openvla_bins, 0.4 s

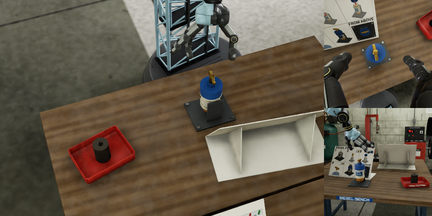R 166 -185 1747, -1 93 37, -99 -5 9, 119, tips 0 -72 176, 30 125 157, 0 70 178, -30 124 157. Camera 1571, -3 -61 -79

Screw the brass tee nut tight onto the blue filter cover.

133 109 126 91 123 126 200 128 128 128 128 128 128 128 128 128 128 128 128
